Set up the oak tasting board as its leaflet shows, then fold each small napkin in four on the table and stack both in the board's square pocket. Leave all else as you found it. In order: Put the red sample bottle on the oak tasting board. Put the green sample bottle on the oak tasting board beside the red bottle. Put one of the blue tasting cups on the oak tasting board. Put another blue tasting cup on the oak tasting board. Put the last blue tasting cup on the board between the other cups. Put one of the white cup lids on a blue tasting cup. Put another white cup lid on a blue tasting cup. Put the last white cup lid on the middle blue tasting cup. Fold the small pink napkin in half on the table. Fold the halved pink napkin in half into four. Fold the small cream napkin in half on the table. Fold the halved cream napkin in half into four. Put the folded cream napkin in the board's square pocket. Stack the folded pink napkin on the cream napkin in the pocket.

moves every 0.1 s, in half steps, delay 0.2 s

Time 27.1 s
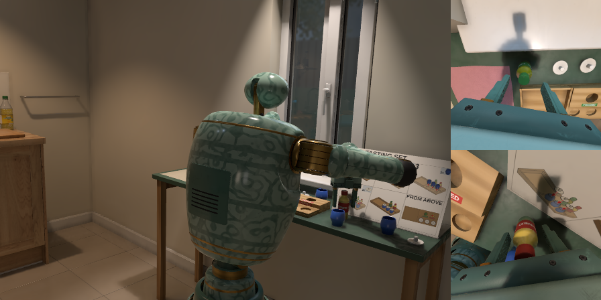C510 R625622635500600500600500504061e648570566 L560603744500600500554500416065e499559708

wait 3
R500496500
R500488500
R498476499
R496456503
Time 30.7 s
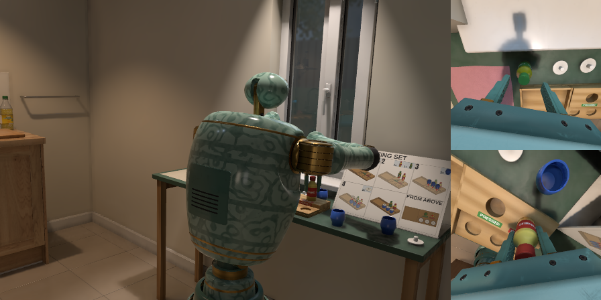C510 R599617667500600500600500504041e631565601 L560603744500600500554500416065e499559708

R498508499
R498508499
R498508499
R499508497
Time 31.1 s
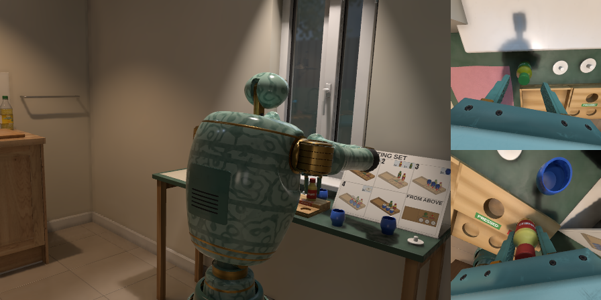C510 R599619667500600500600500504041e631567601 L560603744500600500554500416065e499559708

R499508497
hold
R500498500500500500500
hold
hold
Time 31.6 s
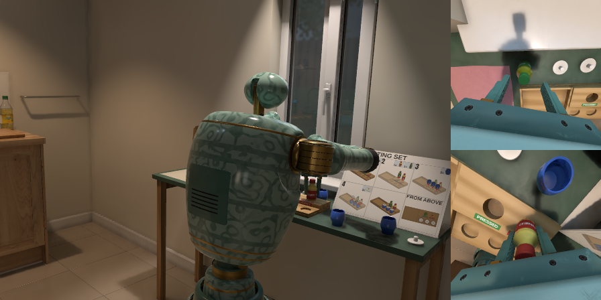C510 R599619667500600500600500504041e631567601 L560603744500600500554500416065e499560708

R499498497
hold
hold
R499498497500500500511 L498500499
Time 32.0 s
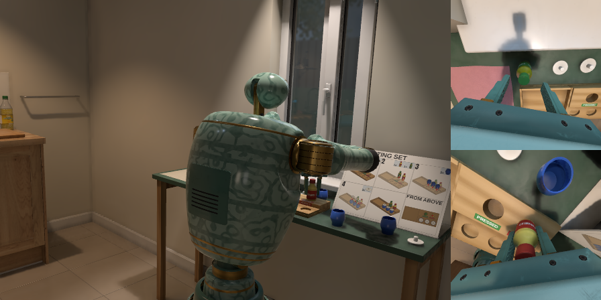C510 R599619667500600501600500504041e631567601 L560603744500600500554500416065e499560708

R499500497 L496508500
R501498498 L494520504
R500488500 L494542504
R500474500 L497560501
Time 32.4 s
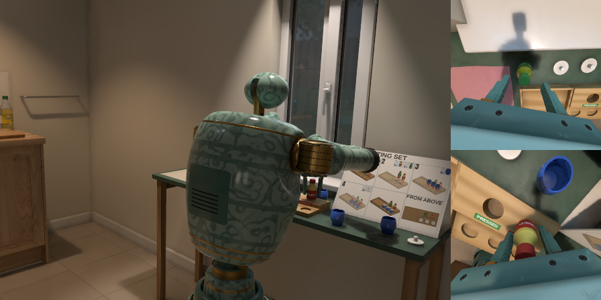C510 R599619666500600501600500504052e631567601 L559605745500600500554500416065e498561708

R501454494 L499568497
R503436481500502500506 L501564498
R513432453498506499500 L501548498
R521444423498512499505 L498530499500500500469
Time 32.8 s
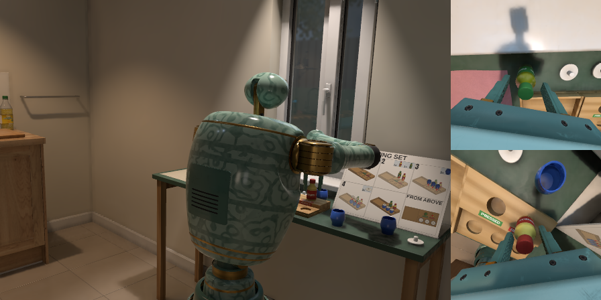C510 R599613666500600501600500504059e632563601 L559617745500600500554500416065e497566708

R528464400500514500500 L498514499
R531486390499516502506
R532506388497516501500e545502402
R530520387496516500506 L501498498
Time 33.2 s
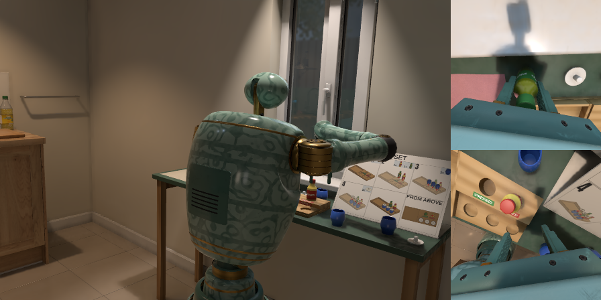C510 R604603649500600502600500496070e640554589 L559623745500600500554500416041e498570707

R528532391497516501500 L501490498
R528538396497514501503 L501476498501500498504
R524542409497512501500 L502454492501502498500
R517540430497510501500 L505440480500504500500
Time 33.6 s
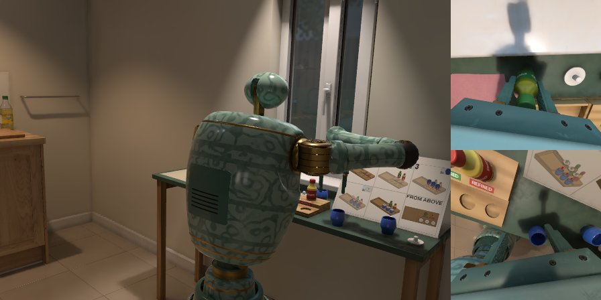C510 R612609624500600501599500483078e650557562 L559621745500600500554500416041e497569707

R511532456 L517450448500512500500
R506524479498502499500 L531470417500520500500
R502514492 L535484399499524502500
R499506497 L537488396499524502500
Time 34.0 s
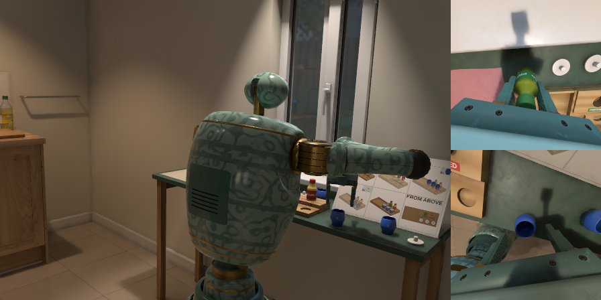C510 R615616614500600500598500479078e651561551 L563612735500600501547500411041e496565708

L539490392500524500500
L540490390498526499500
L538490394498526499500
L541490393500526500500
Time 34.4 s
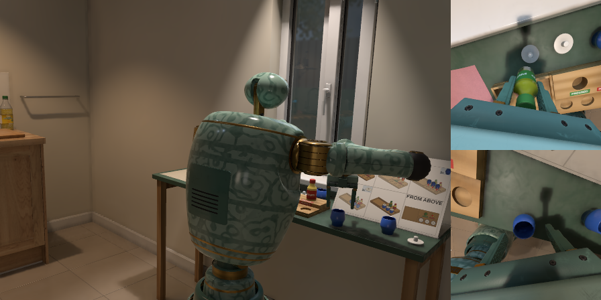C510 R615617614500600500598500479078e651561551 L571610713500600501530501405041e500564707

L541490393500524500500
L539492396500524500500
L532498411497520501500
L525502428498516499500
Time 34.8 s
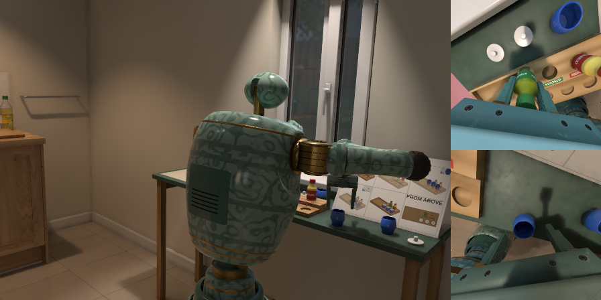C510 R615617614500600500598500479078e651561551 L580608691500600501512501401041e510562705

L515508454498510499500e524514488
L507512477500506500500
L502508492
L499504497
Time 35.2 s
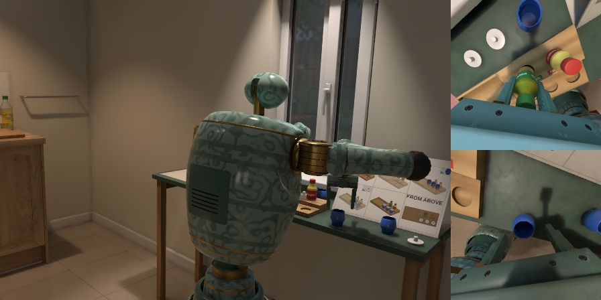C510 R615617614500600500598500479078e651561551 L584610681500600500504500400041e516564702

hold
hold
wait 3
L498502499
L496506498
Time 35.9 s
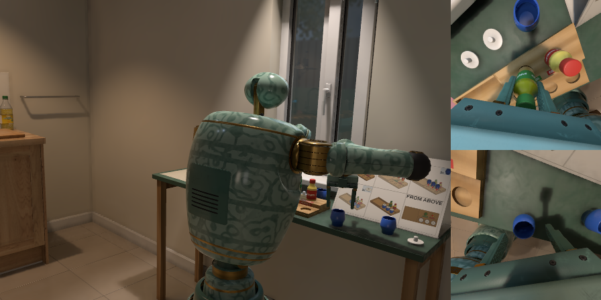C510 R615617614500600500598500479078e651561551 L584611680500600500504500400041e516565702

L496510498
L496508498
L498508499
L498508499
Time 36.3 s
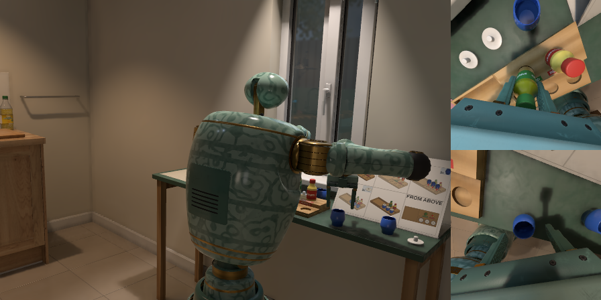C510 R615617614500600500598500479078e651561551 L584613680500600500504500400041e516566702

L500508500
L500508500
L499508497
L499508497
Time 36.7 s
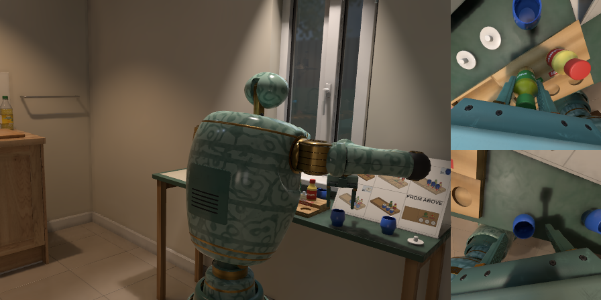C510 R615617614500600500598500479078e651561551 L584615680500600500504500400041e516568702

L498508499
L500508500
L500508500
L498508499
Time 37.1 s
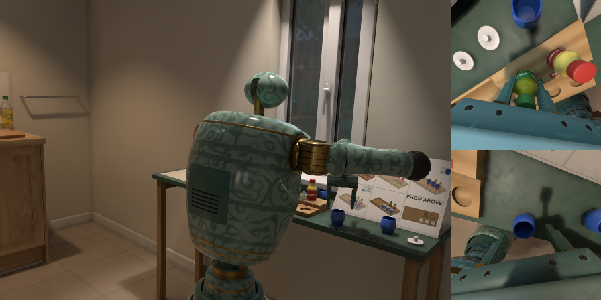C510 R615617614500600500598500479078e651561551 L584617680500600500504500400041e516569702

L498508499
L498508499
L501506498
hold
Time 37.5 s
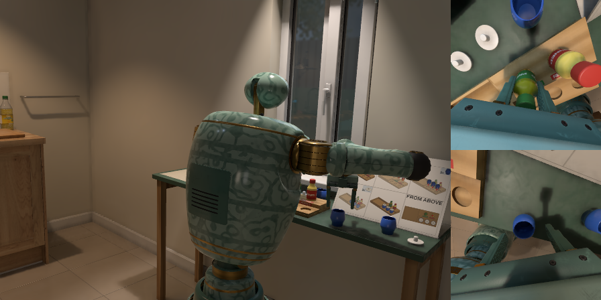C510 R615617614500600500598500479078e651561551 L584620680500600500504500400041e516570701

L498504499
hold
hold
L500498500
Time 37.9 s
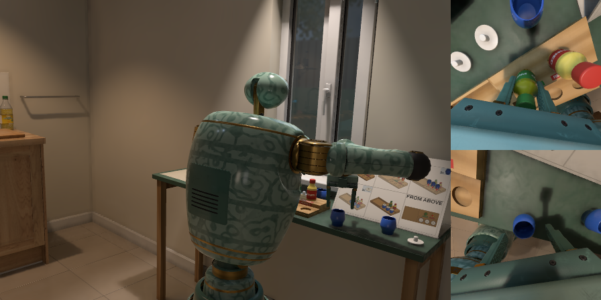C510 R615617614500600500598500479078e651561551 L584620680500600500504500400041e516570701

hold
hold
hold
R497504501 L498500499500500500511
R495514502 L498498499
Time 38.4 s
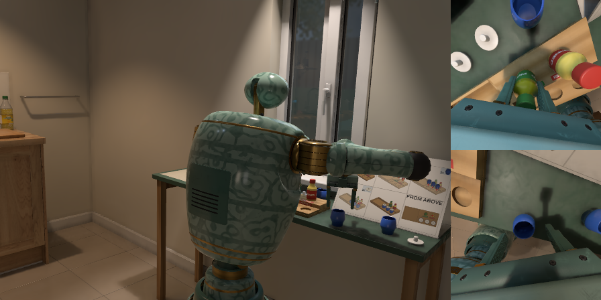C510 R615617614500600500598500479078e651561551 L584620680500600500504500400041e516570701

R495528502 L498492499
R496540500502502501500 L499484497
R498546499 L499466497
R499544497500500500500 L500444500
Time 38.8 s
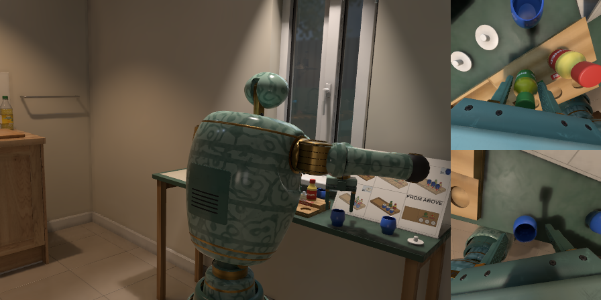C510 R614622615500600500598500478078e651565552 L584618680500600500504500400052e516569702

R498532499 L496422503
R498520499500500500471 L488414505500500500496
L461428519
L432452537500500500497e433474526
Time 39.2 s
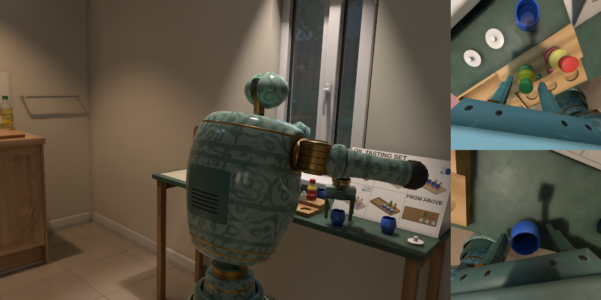C510 R614630615500600499598500478074e650569552 L583604681500600500504500400048e515558703

L415472549e414490528
L411482551499500502496e407494524
R500490500 L410484549e408494518
R500480500 L408486550499500502497
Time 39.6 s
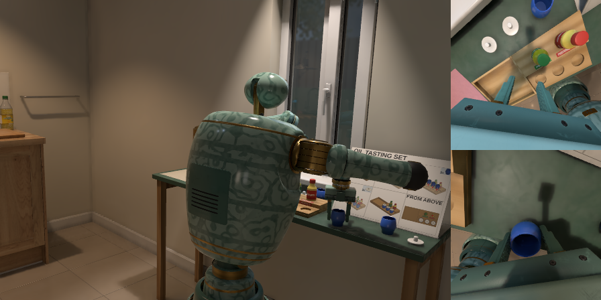C510 R614630615500600500598500478056e650569552 L567596689501600500504500400041e499555708

R496460503 L409486550
R490448511 L413486548
R474454534 L426492541
R456472561 L441502533
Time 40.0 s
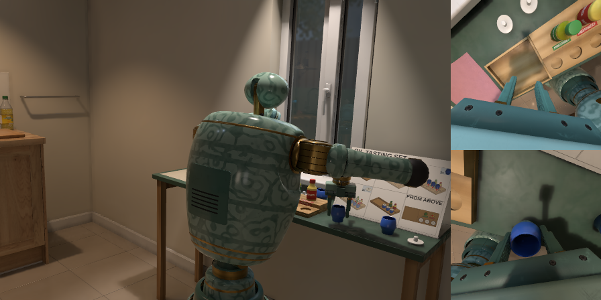C510 R613623615500600500598500478056e651565553 L548593699501600500504500400038e479554709

R443486577 L465510520
R439492581 L484514510500500500497
R437494580 L495510502
R439496577e462504593 L498504499
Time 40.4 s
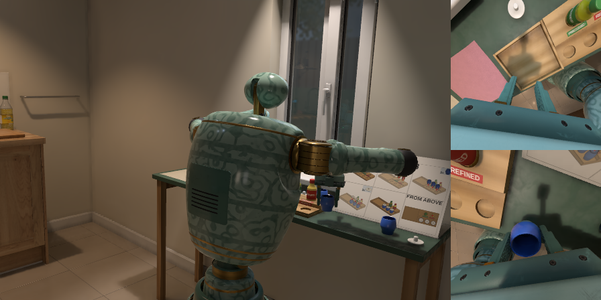C510 R604619628500600499598500478056e649562568 L540594704501600499504499400038e470554708

R448502568
R459510553
R476512530
R489512512
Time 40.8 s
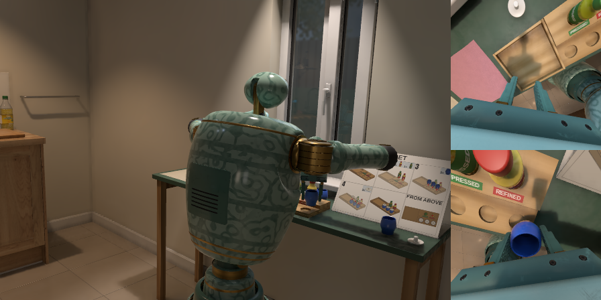C510 R591619644500600499598500478056e640562590 L540595704501600500504500400035e469555708

R496510503
hold
hold
hold
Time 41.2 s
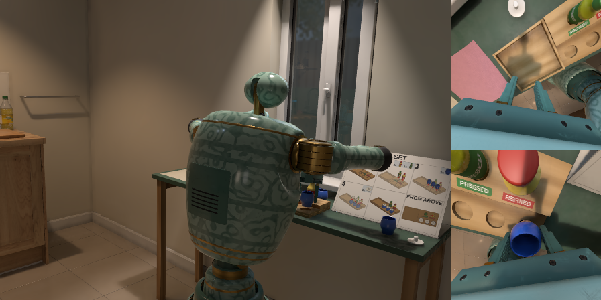C510 R589622646500600500598500478056e638564592 L540595704501600500504500400035e469555708

R498500499
R496506498
R496508496
R496508496
R496508496
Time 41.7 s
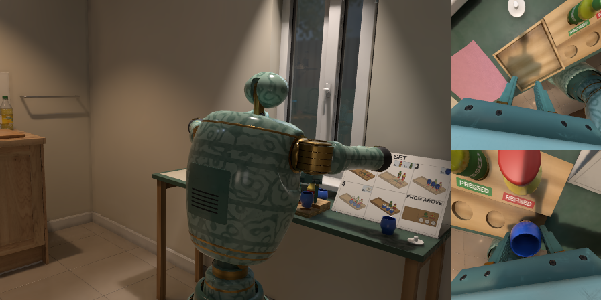C510 R589622646500600500598500478056e638565592 L540595704501600500504500400035e469555708

R496510496
R499510497
R500510500
R500508500
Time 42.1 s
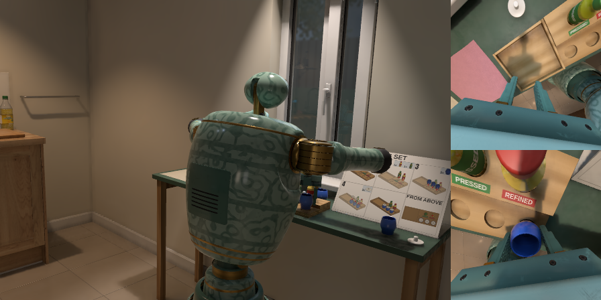C510 R588625645500600500598500478056e638566592 L540595704501600500504500400035e469555708

R498508499
R498508499
R498506499
hold
